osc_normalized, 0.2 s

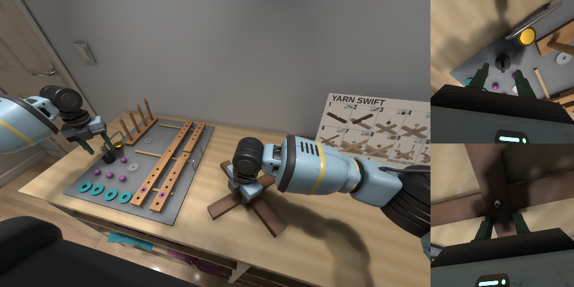R 454 -5 15, 1 -1 -100, -72 -69 0, 40. L 485 557 86, 1 0 -100, 70 -72 1, 56. Base. Head 14 43. Camera 197 20 488, 71 17 -68, 24 -97 0

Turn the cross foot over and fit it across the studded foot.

[0.000, 0.003, -0.001, -0.005, -0.001, 0.000, -0.01, 0.000, 0.000, 0.000, 0.000, 0.000, 0.000, -0.01, 0.000, 0.000, 0.000, 0.000, 0.000]
